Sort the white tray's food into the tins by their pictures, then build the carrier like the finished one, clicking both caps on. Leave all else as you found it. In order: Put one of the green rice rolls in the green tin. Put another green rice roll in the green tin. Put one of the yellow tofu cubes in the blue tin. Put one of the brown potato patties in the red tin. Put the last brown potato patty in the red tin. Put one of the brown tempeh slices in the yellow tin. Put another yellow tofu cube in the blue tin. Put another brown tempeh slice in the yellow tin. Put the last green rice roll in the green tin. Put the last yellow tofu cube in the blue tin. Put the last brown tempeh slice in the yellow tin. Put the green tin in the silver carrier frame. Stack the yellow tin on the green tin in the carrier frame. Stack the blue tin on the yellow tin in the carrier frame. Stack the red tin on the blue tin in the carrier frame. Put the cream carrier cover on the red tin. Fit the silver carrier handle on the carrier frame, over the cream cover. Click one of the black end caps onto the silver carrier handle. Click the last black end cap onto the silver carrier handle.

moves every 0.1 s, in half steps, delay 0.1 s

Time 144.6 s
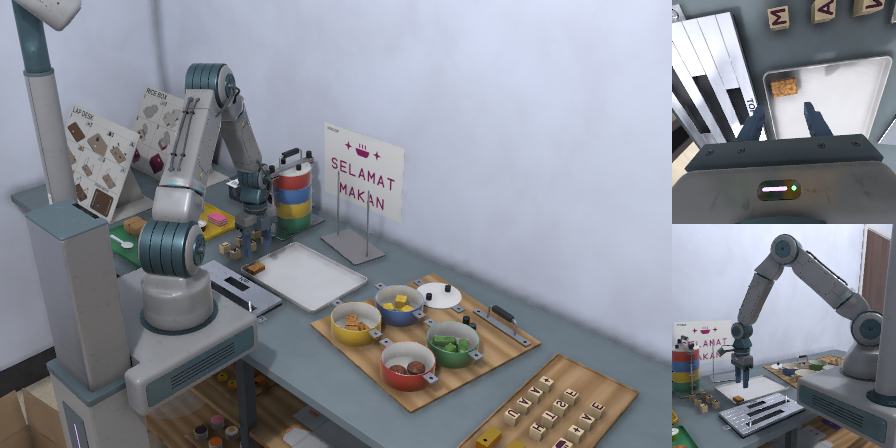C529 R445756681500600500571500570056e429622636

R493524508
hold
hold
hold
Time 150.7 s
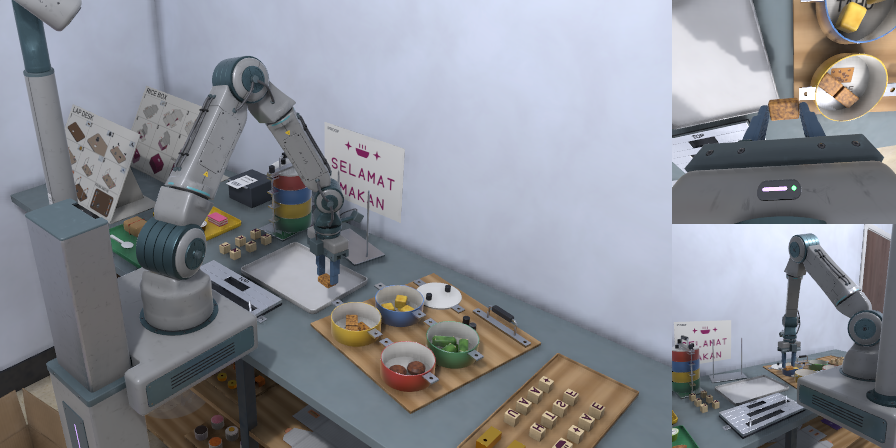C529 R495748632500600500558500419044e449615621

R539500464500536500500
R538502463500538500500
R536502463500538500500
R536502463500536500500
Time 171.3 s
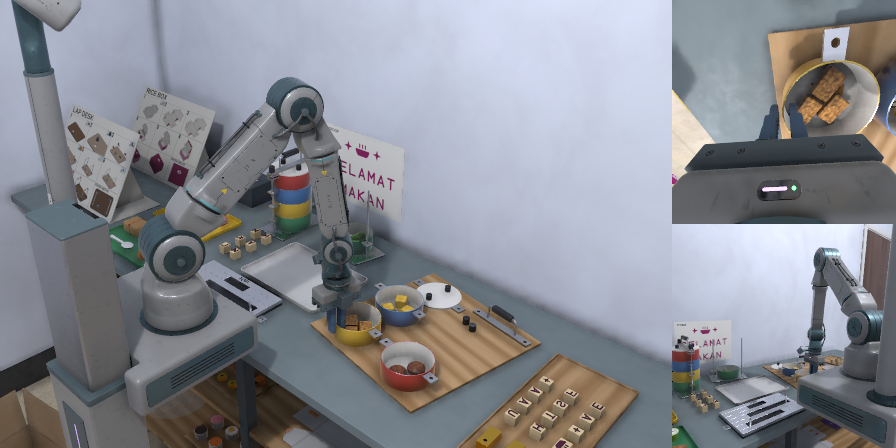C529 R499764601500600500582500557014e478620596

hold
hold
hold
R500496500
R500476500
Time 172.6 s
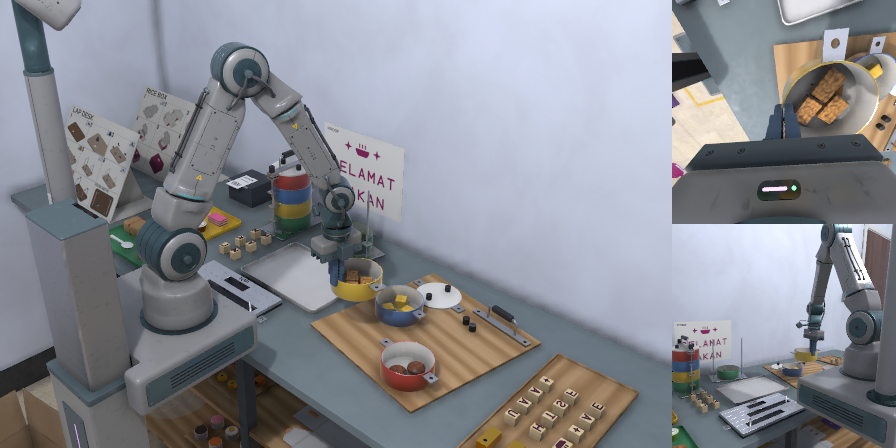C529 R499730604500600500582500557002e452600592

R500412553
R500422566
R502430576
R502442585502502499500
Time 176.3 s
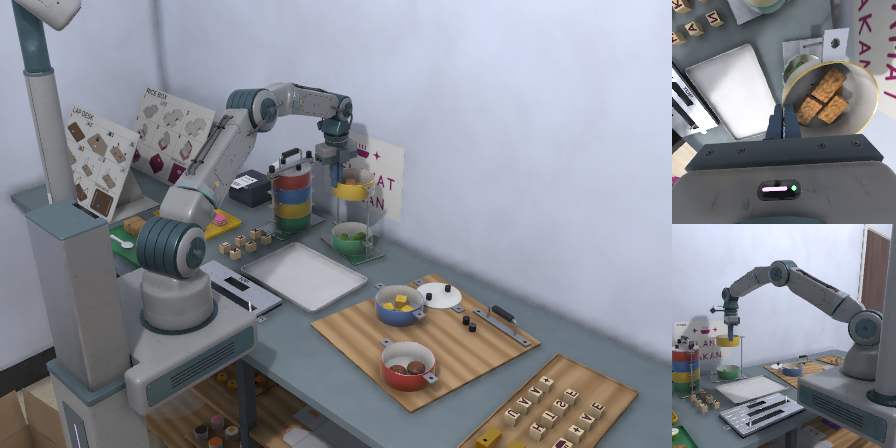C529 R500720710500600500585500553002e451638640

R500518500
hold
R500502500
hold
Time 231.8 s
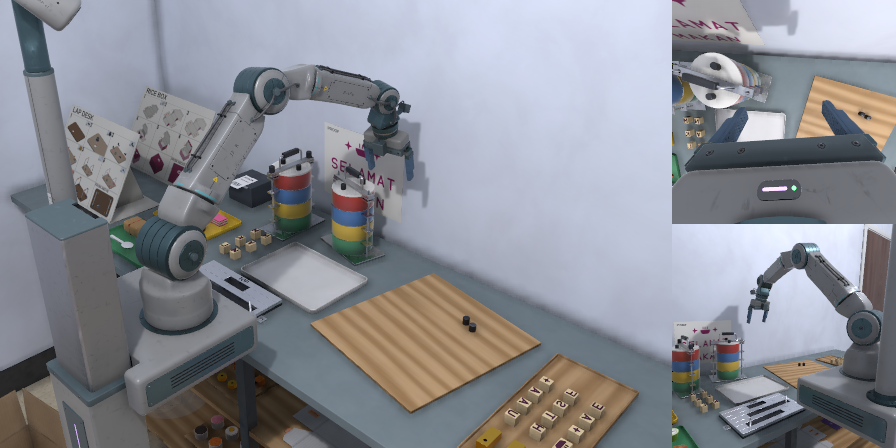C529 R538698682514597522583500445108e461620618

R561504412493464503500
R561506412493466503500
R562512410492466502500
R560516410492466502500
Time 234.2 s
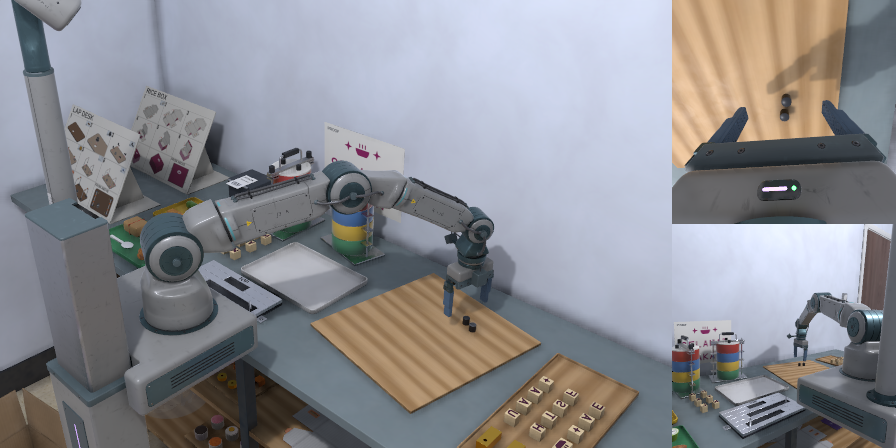C529 R581760619500600501585500553108e504665596

hold
hold
R503522501498500501460
R505544502498500501460
R505552502500500500460
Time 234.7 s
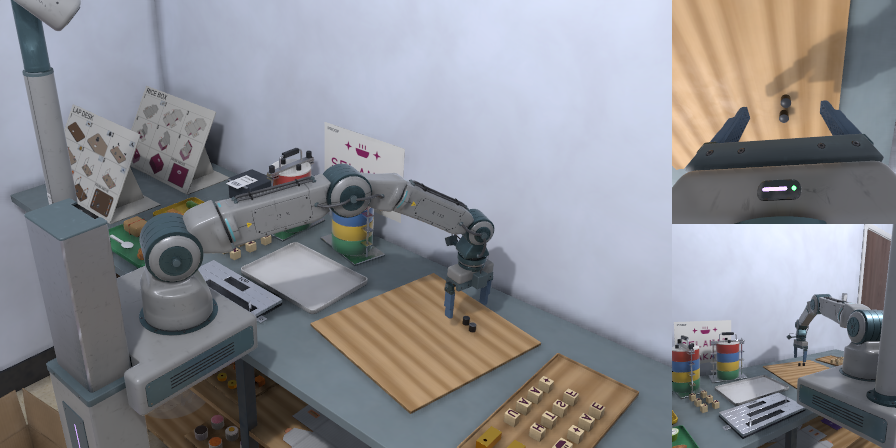C529 R581763619499600500585501553088e504667596

R504542500500500500460
R500524500
hold
R500498500
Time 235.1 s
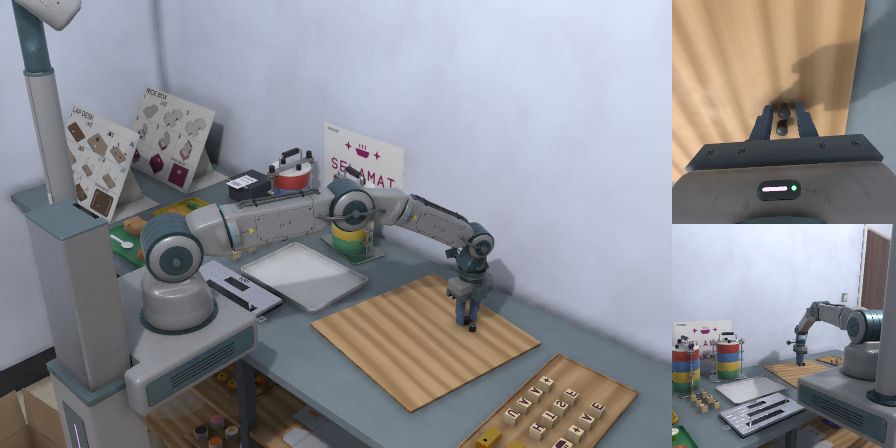C529 R582770619499600500585501553032e505676596

hold
hold
hold
R500500500502500499468
hold
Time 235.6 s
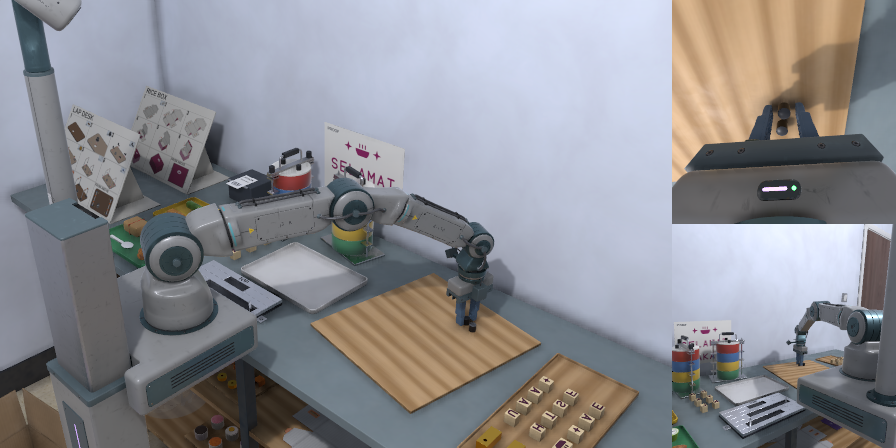C529 R582770619499600500585501553032e505676596

hold
hold
R500486500
R500462500
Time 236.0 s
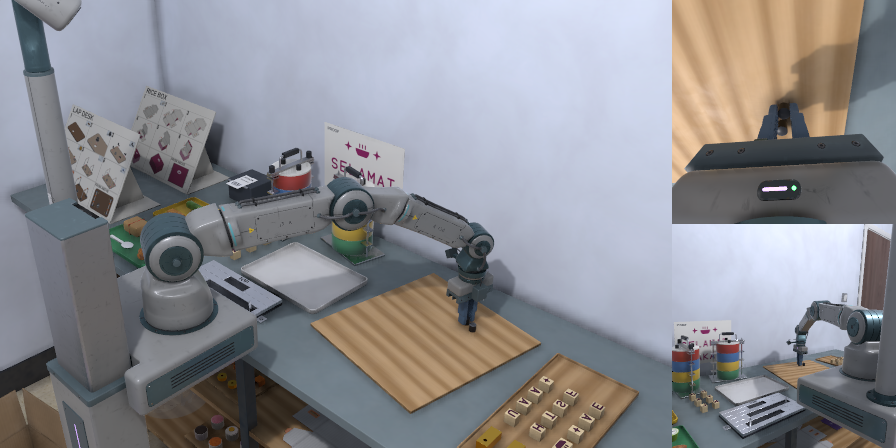C529 R582769619500600500585500553017e505674596

R498436501
R497416504
R495402504
R493396508498500501500
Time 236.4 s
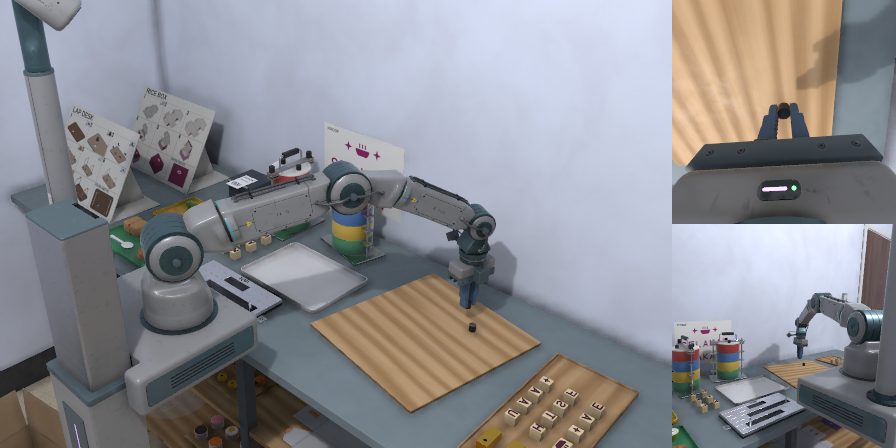C529 R582755619500600501585500553017e504666596

R489394514
R485396520e475444514
R480400529
R474404539
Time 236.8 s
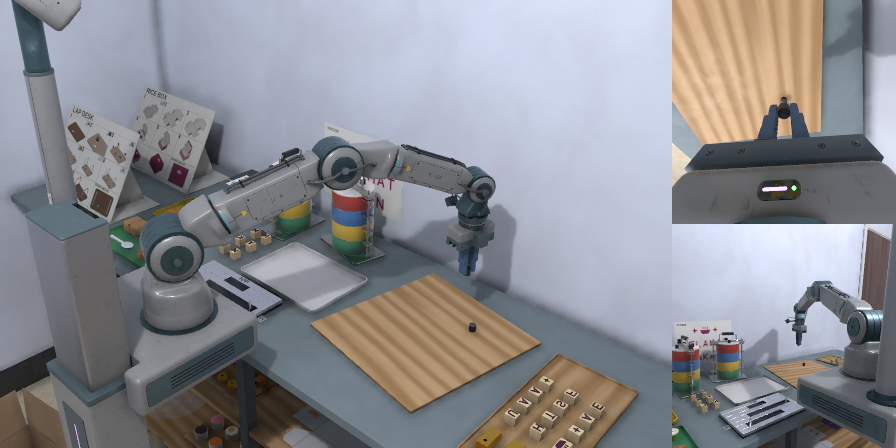C529 R579732623500600500585500553017e499652597

R468410546
R461418554
R454430563
R449442570
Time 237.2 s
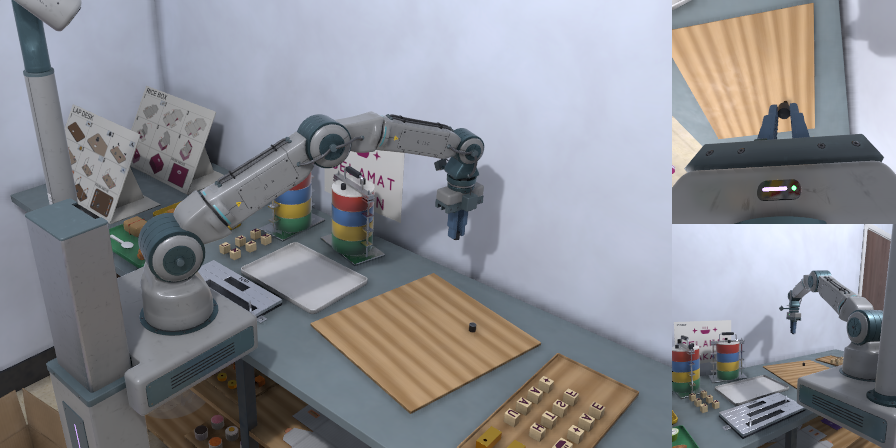C529 R572714633500600500585500553017e492641601

R444454579
R441466583
R440478585
R439488586
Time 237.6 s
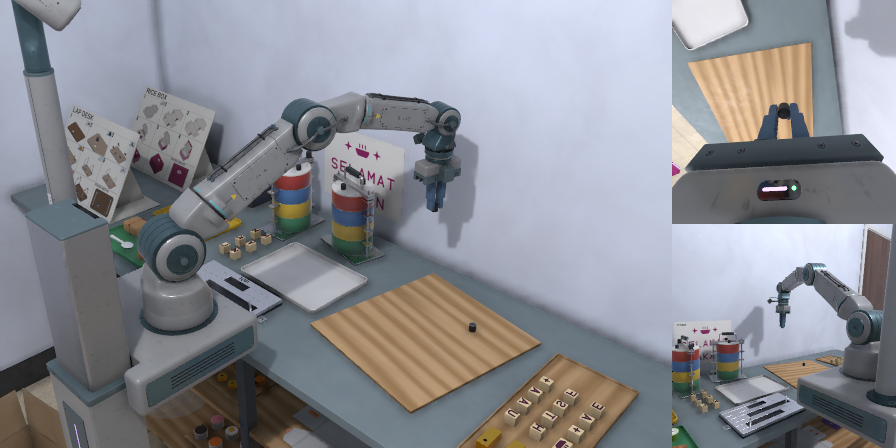C529 R558704653500600500585501553017e483634610

R439494586
R439498586
R439500586
R437500587
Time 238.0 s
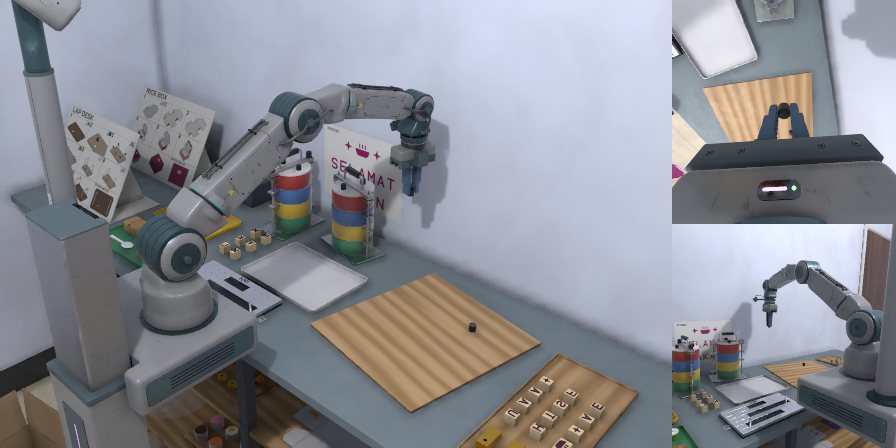C529 R546703669500600499585501553017e478633616

R437500587
R438502589
R440506585
R443508577
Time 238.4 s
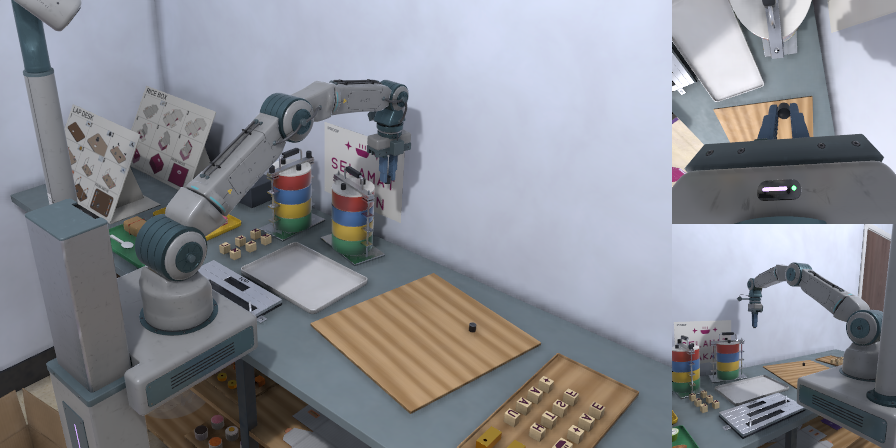C529 R533704688500600499585501553017e472637625

R454512563
R468518546
R481516526
R493508510
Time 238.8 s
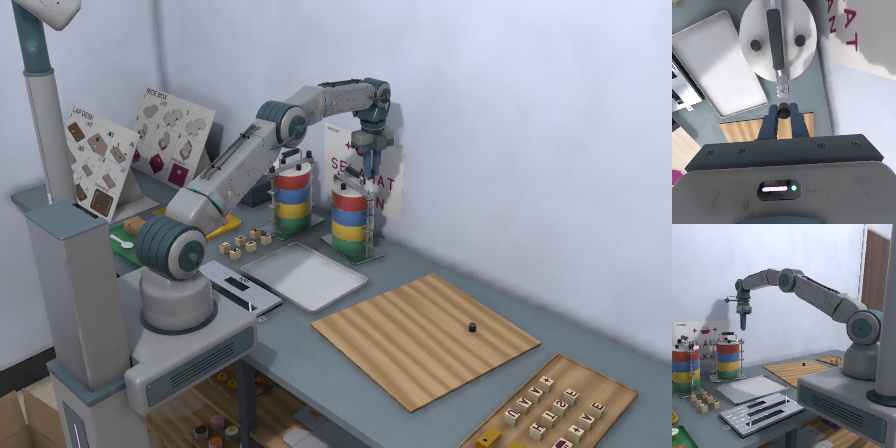C529 R524707701500600499585501553017e468644633

hold
hold
R500500500
hold
hold
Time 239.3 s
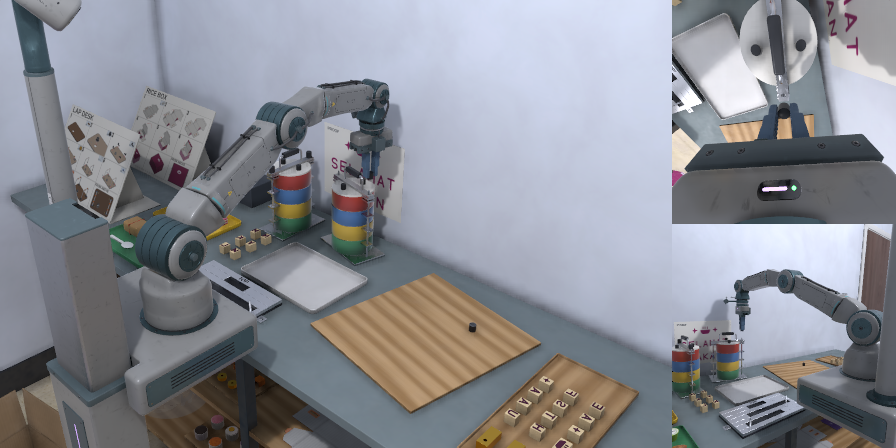C529 R524707701500600500585501553017e468645634

hold
R498520501
R496540500
R496542502
R498532501
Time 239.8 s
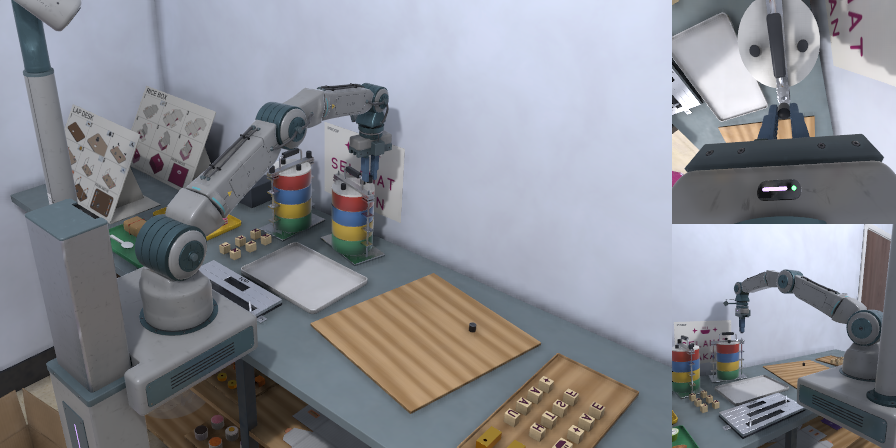C529 R523711701500600500585501553017e468645634

R500528500e494506507
R500524500
R500514500
hold
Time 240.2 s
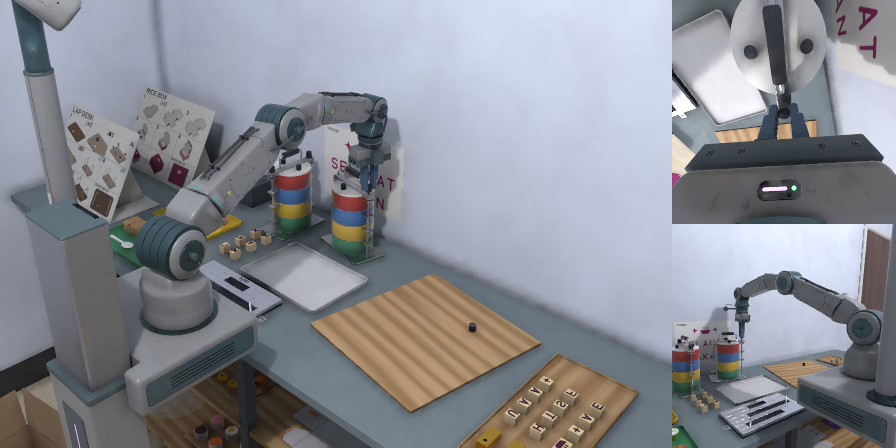C529 R523718702500600500585500553017e467646635

hold
hold
R500506500
R500512500
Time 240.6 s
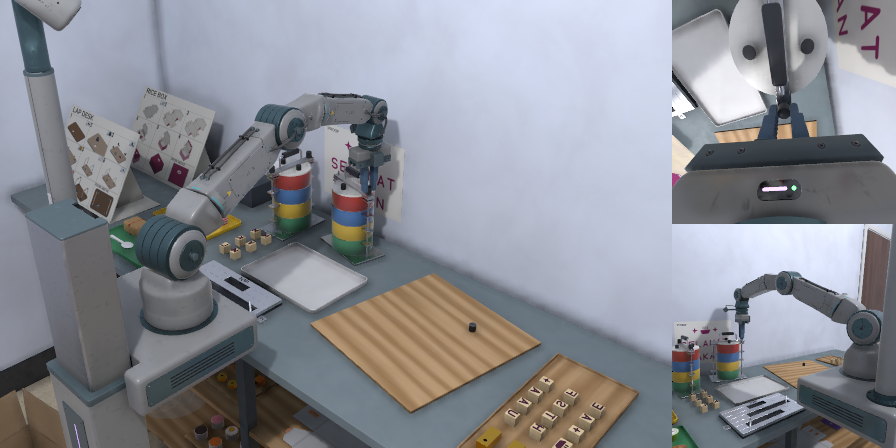C529 R523718702500600500585500553017e467646635

R500516500
R500518500
R500522500
R500526500
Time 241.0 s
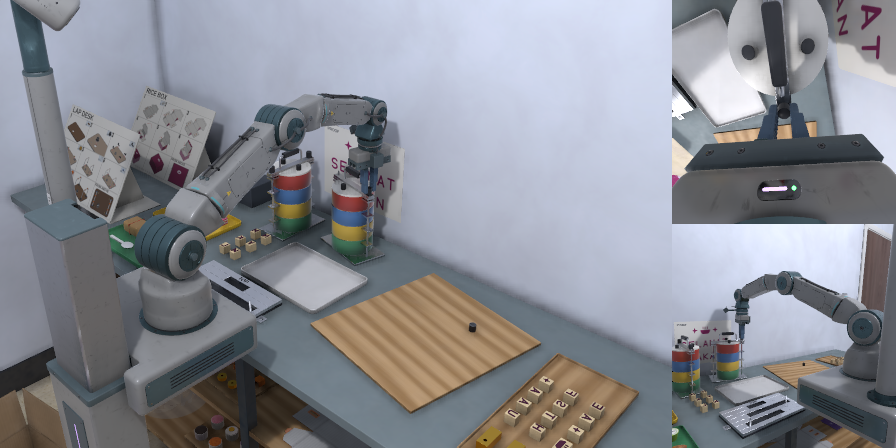C529 R523719702500600500585500553017e467646635

hold
hold
R500518500
R500510500
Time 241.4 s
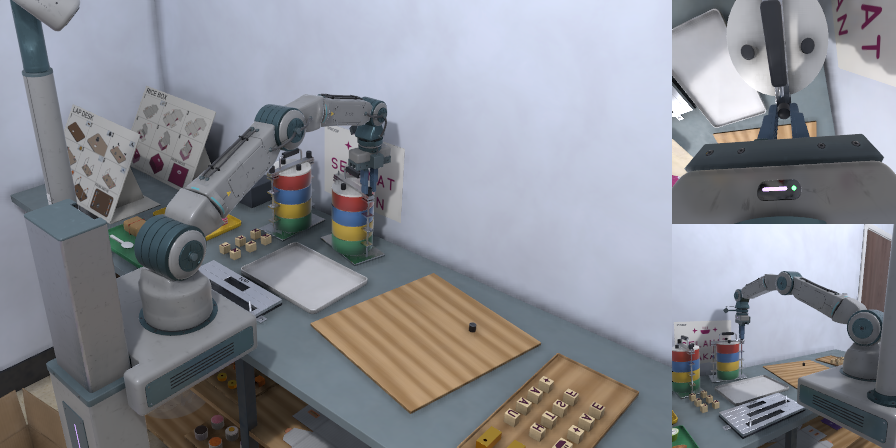C529 R523719702500600500585500553017e467646635

R500504500
R500500500
hold
hold
R500500500500500500509
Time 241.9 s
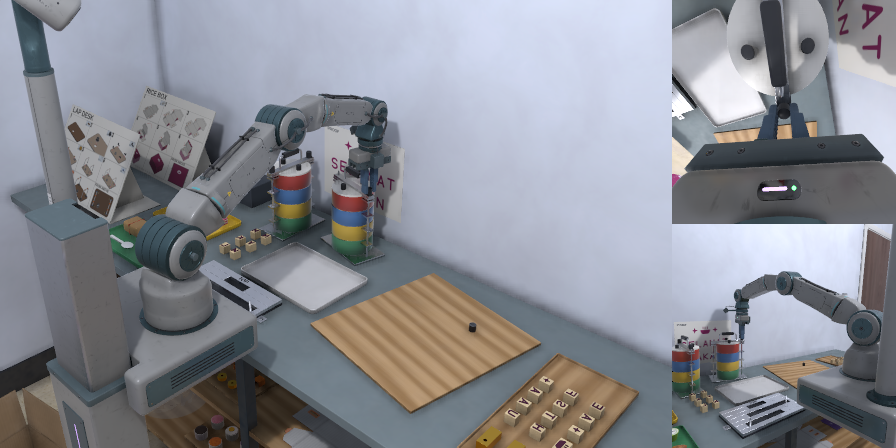C529 R523719702500600500585500553017e467646635

hold
R500496500
R500492500500500500509
R500490500
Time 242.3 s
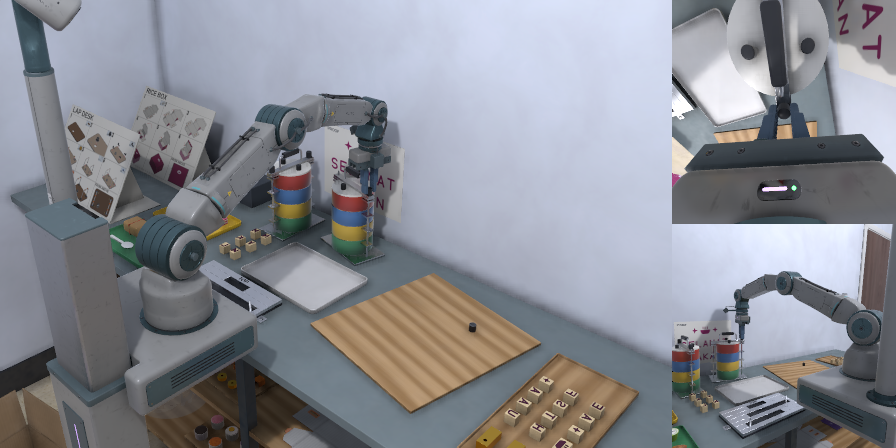C529 R523719702500600500585500553017e467646635

R500486500500500500509
hold
hold
hold
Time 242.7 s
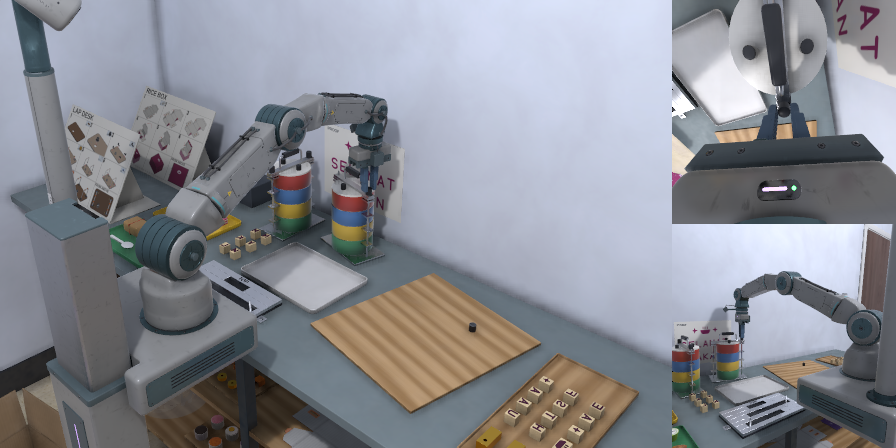C529 R523718702500600499585501553018e467646635

hold
hold
R499498498500500500510
hold
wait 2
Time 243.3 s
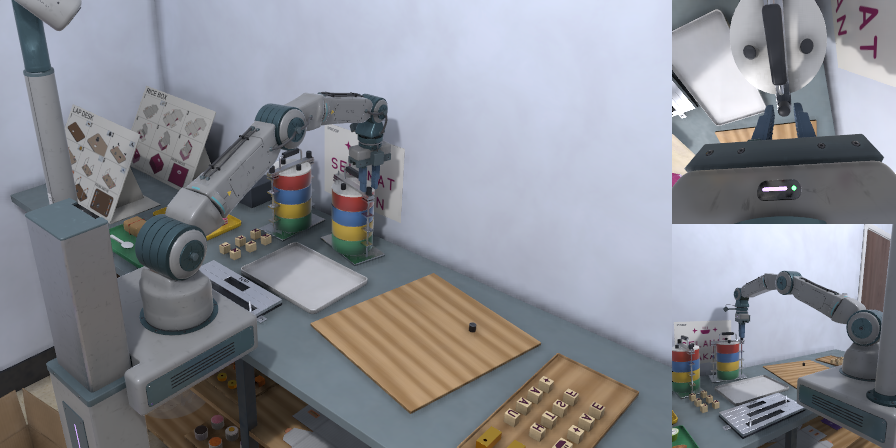C529 R523717702500600500585500553028e467646635

R500488500
R500462500
R512446483502500499500
R530446455503502501500
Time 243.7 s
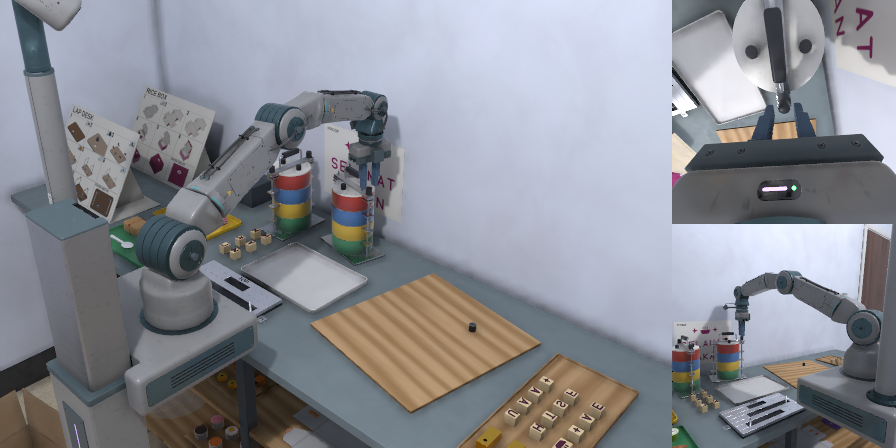C529 R523714702500600499585501553028e467645635

R547456430504504503500
R556472417504506503500
R561488412506508504500
R562496410506510504500
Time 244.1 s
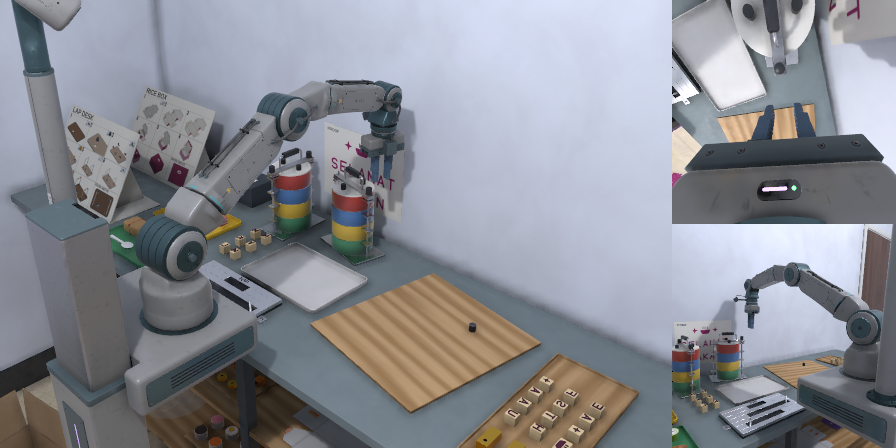C529 R532705688499600502586500551028e470636626

R561498408506510504500
R560498410506510504500
R561500412506510504500
R562500410506510504500
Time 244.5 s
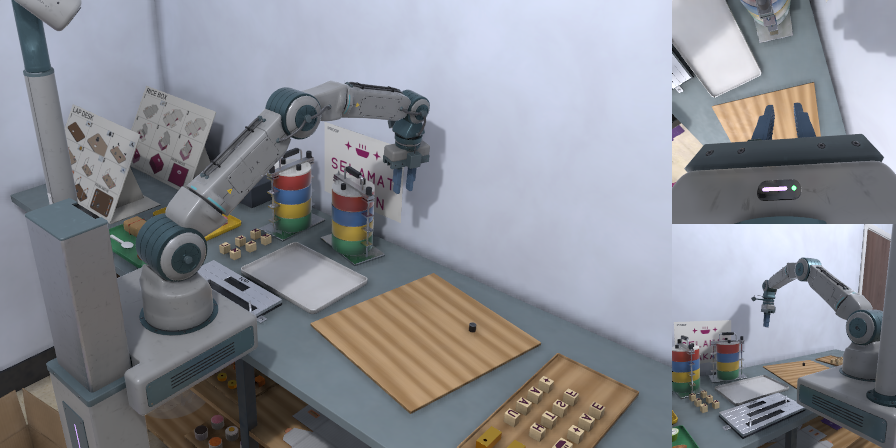C529 R545704669496600507590500544028e477630614

R562504410507510501500
R562506410507510501500
R560512410506510504500
R561520412506510504500e537522461
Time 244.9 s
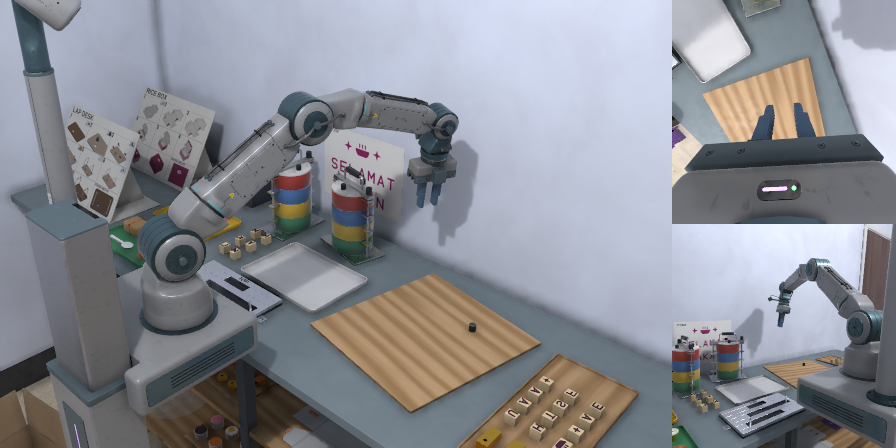C529 R558705649495599513593500537028e484630603

R560530415507510501500
R557538418507508501500
R552552423507508501500
R550566428507510501500
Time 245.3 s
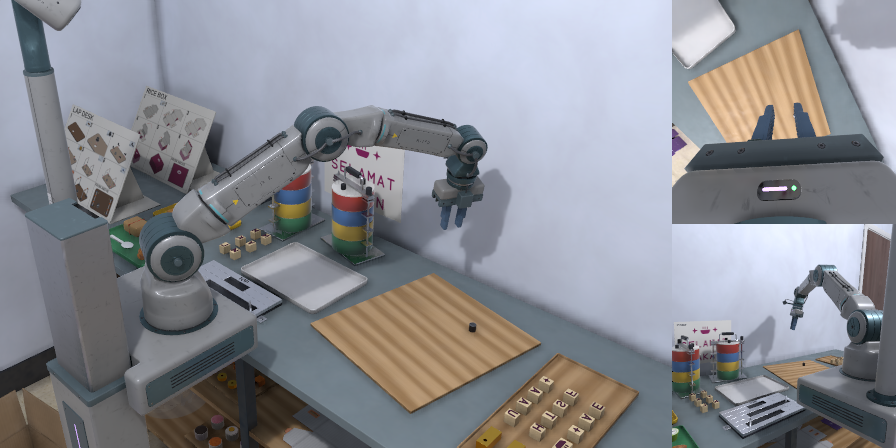C529 R571711631494598519595500531028e492636594

R543576440507510501500
R536586450507510501500
R528596460507510501500
R521604470507510501500
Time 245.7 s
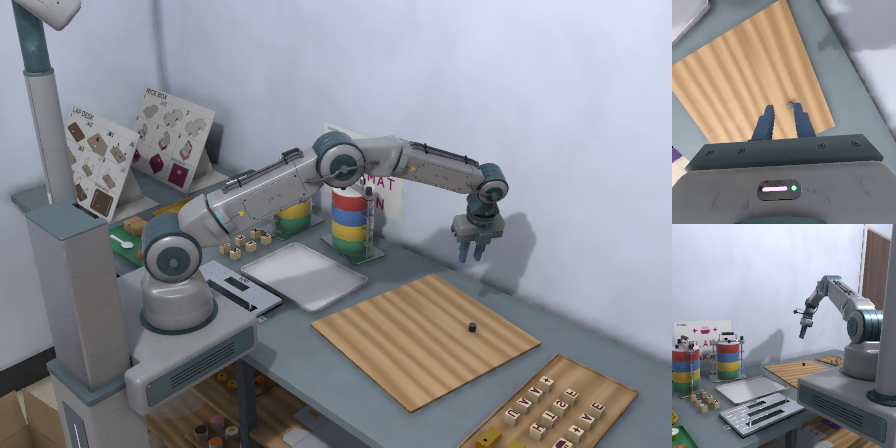C529 R581727617494597524597500524028e501647586

R515602480505508502500
R510598489504506500500
R506584495
R501564497
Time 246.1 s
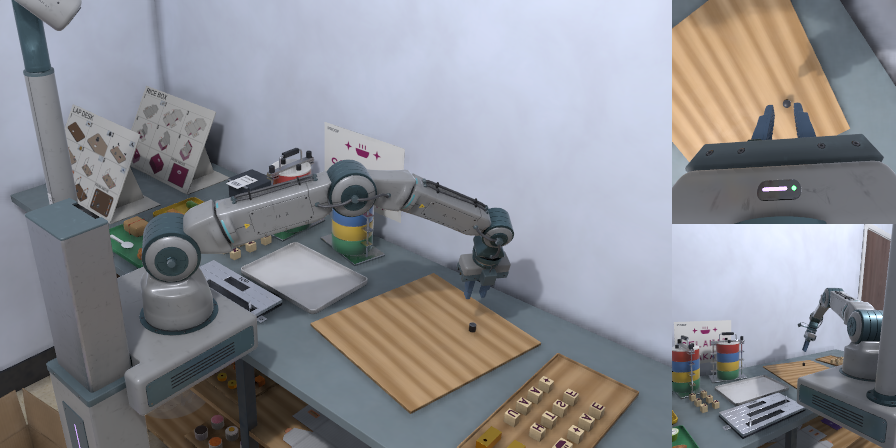C529 R584749612495596529598500518028e506661582

R499540498
R500516500
hold
hold
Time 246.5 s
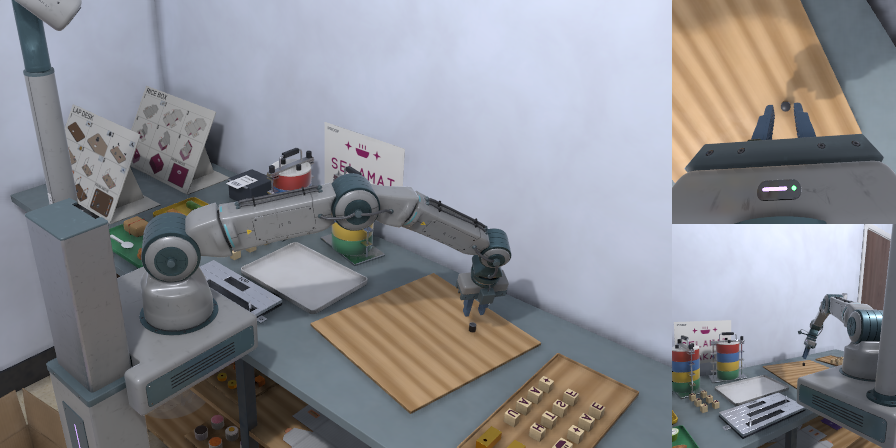C529 R584759612495596529598500517028e508667581

hold
hold
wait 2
R500522500500500500504
R503546501
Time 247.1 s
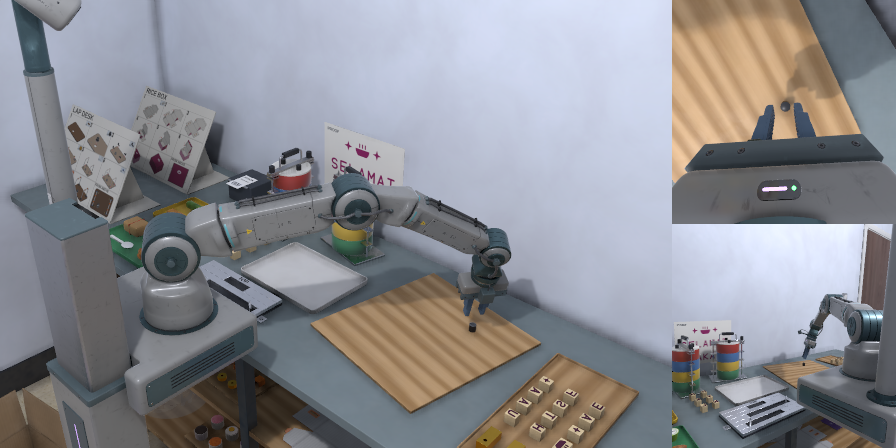C529 R584759612495596529598500517028e508667581

R503554501
R500546500
R500526500500502500500
R500508500
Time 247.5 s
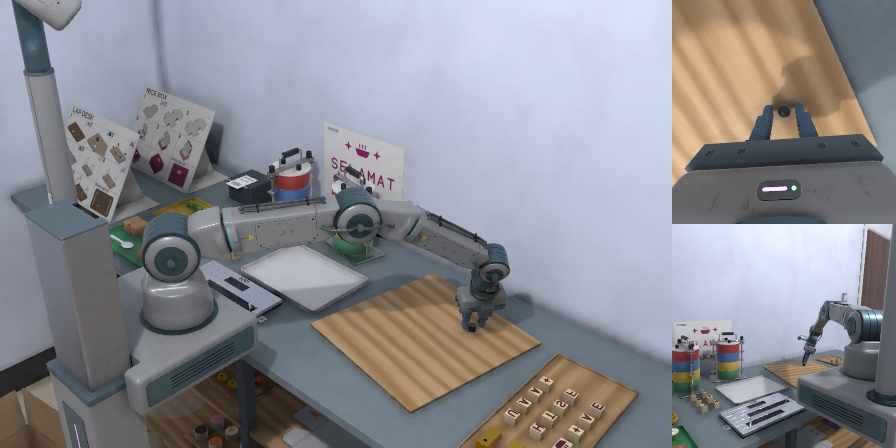C529 R585769612495596529598500517032e509675581

R500500500500500500500
hold
hold
R500498500500500500468
hold
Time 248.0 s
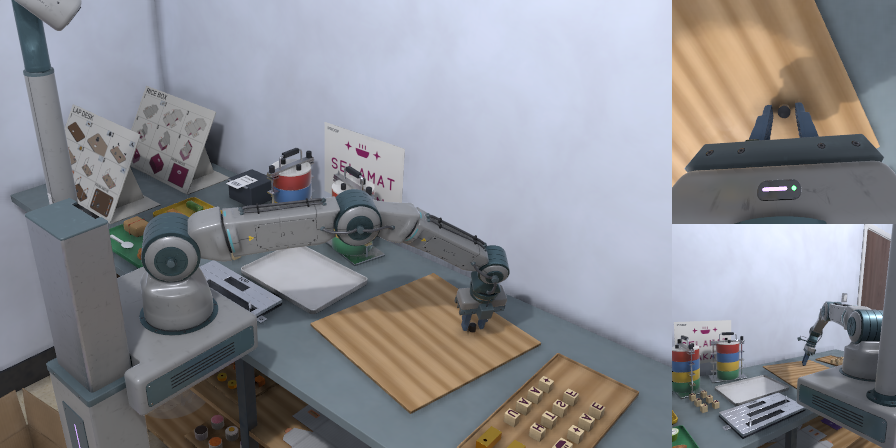C529 R585770612495596529599500517032e509676581

hold
hold
R500496500
R500476500
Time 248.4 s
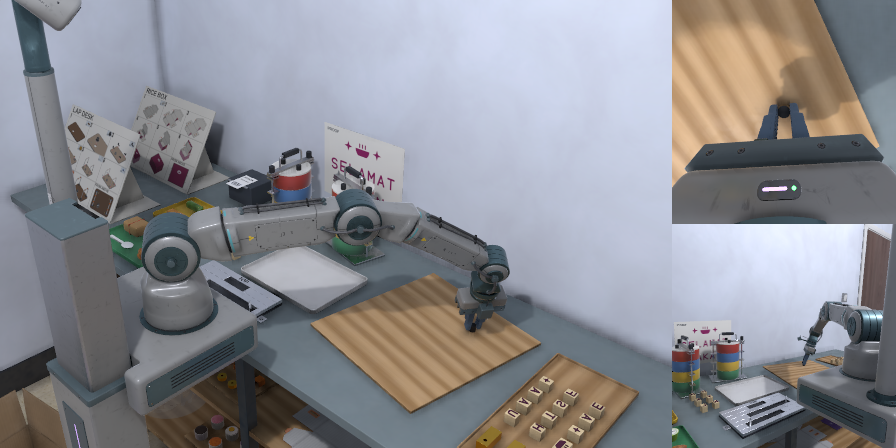C529 R585769612495596529599500517017e509676581

R500450500
R499422503
R495406504e488434508
R493396510e483430510
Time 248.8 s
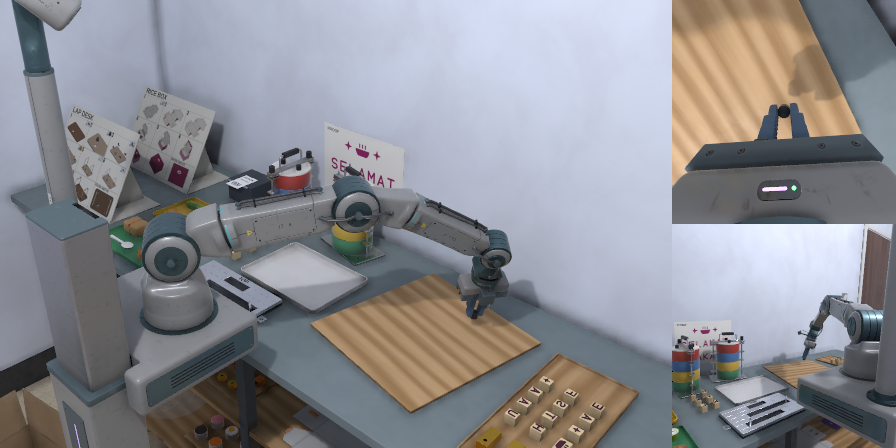C529 R585757612495596529599500517017e508668581

R489394514e480430509
R485394520
R480398529
R474402539
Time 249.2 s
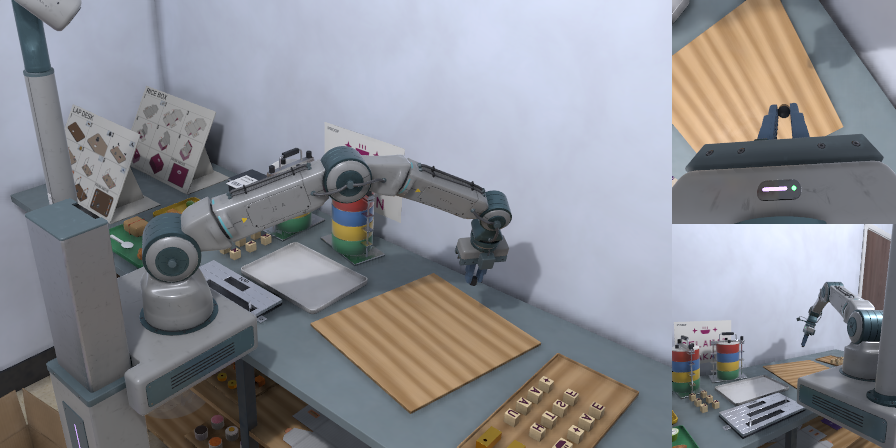C529 R582734616495596529599500517017e503652583

R468408546
R462416555
R459424563
R453434570
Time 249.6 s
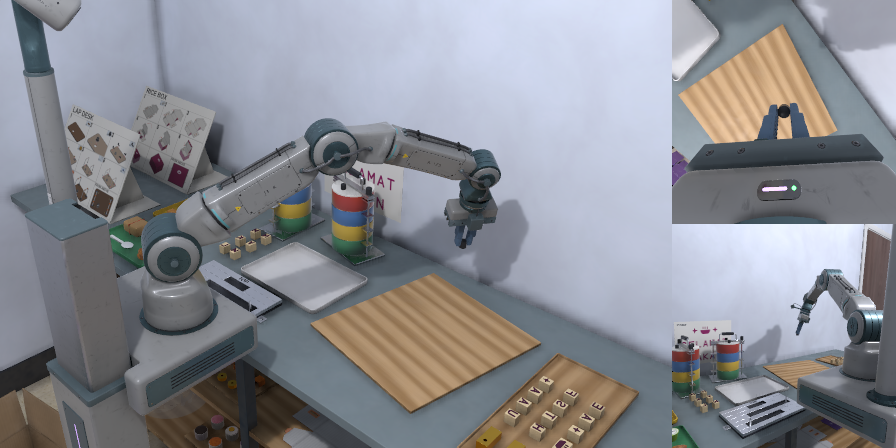C529 R575715627495596529599500517017e496639587

R449444575
R445454581
R444460583
R443468586
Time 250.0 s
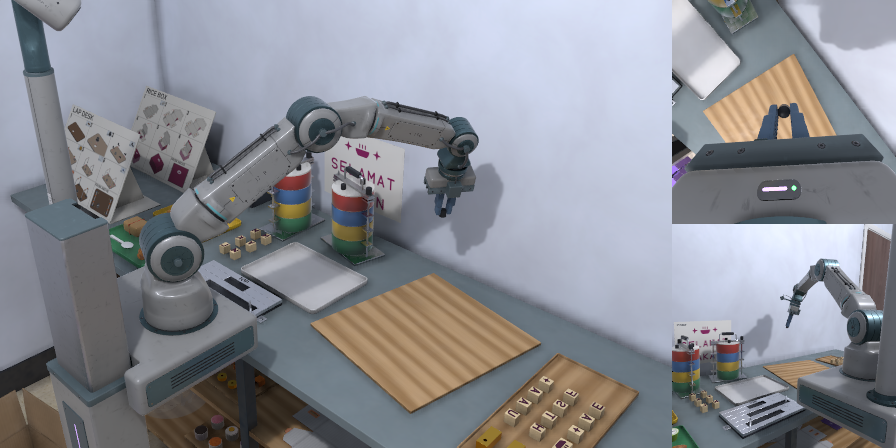C529 R564703644495596529599500517017e488629594

R441476587
R440482590
R438488590501500502500
R440494590e467496544
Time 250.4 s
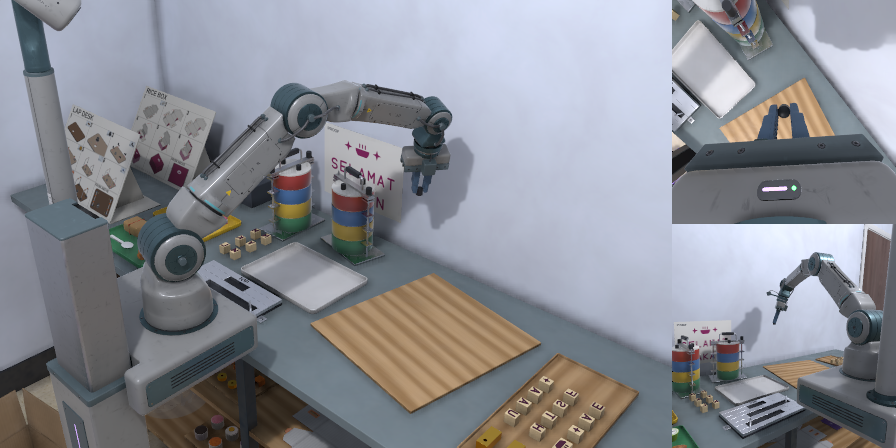C529 R551698663495596529599500517017e480625602

R440496590
R438498590
R440498590
R440500590
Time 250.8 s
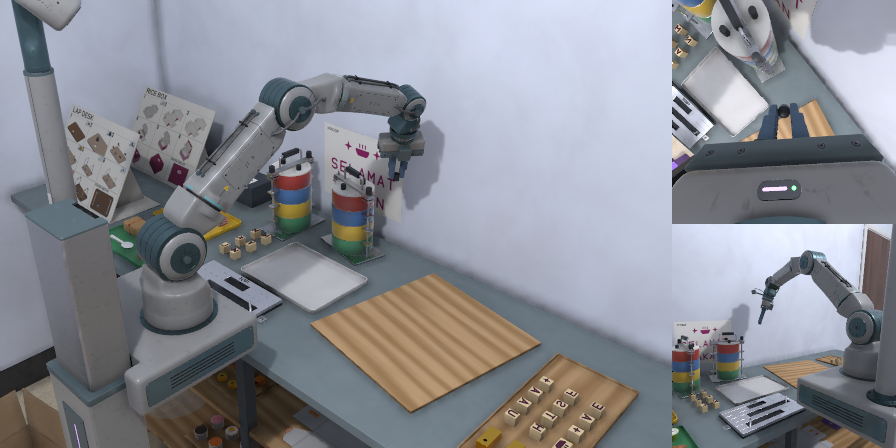C529 R538697682495596529599500517017e473624611

R440500590
R438500590
R438500590
R439502588
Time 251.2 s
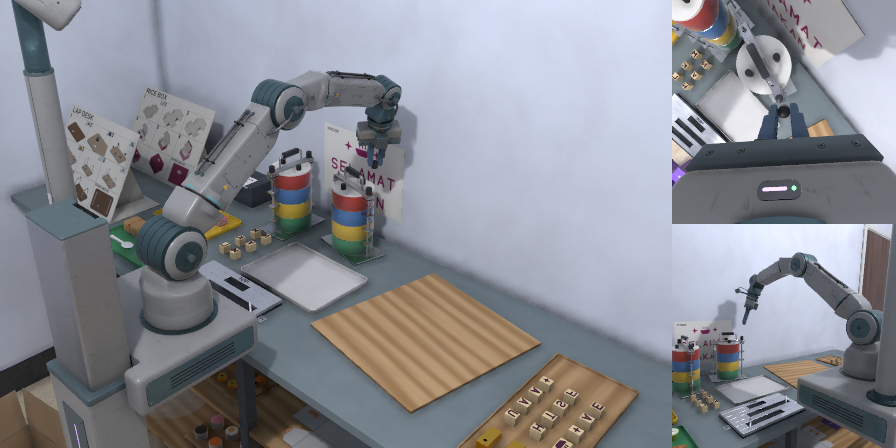C529 R525697702495596529599500517017e468628621

R439504588
R440510590
R442516589
R447526580
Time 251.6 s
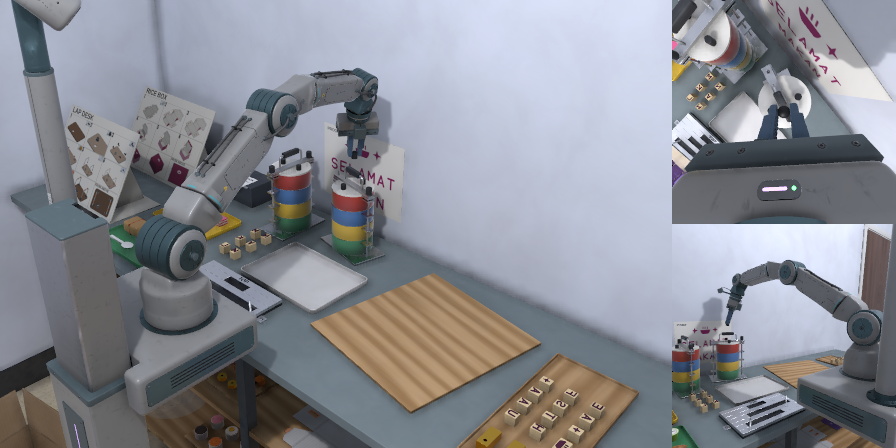C529 R512699721495596529599501517017e463636632

R453536566
R468540546
R483538525
R495522509
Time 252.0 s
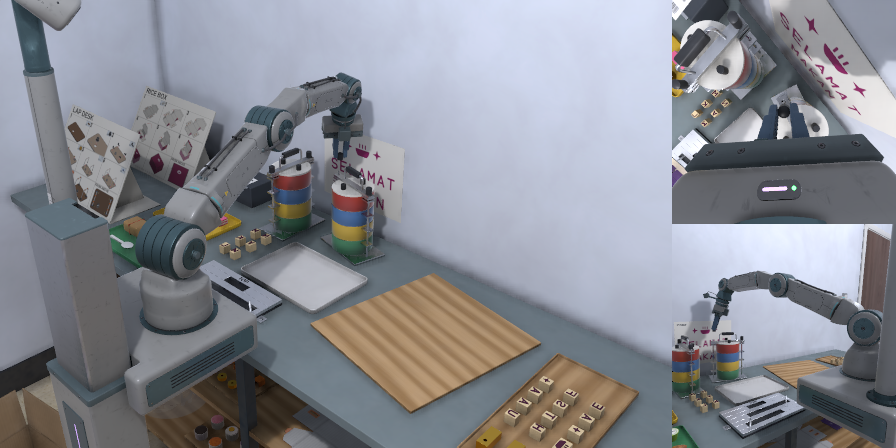C529 R503707734495596529599500517017e460649641

hold
R500500500
hold
hold
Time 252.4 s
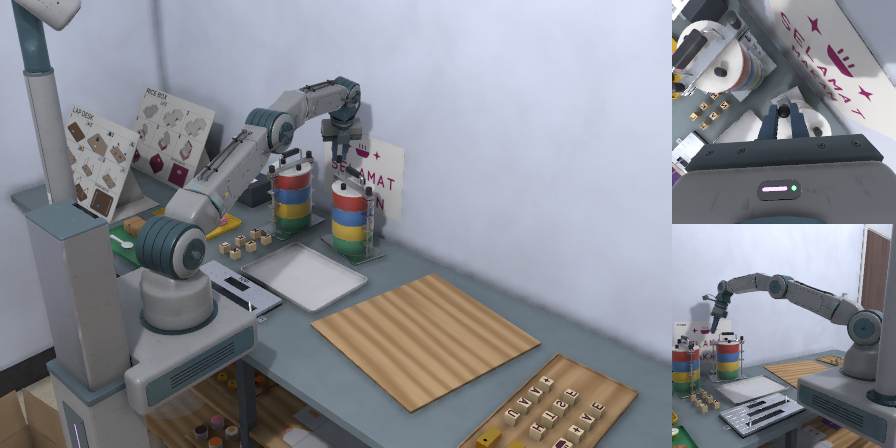C529 R503708735495595529599500517017e460651642

hold
hold
R498518501
R499534503
R499534503
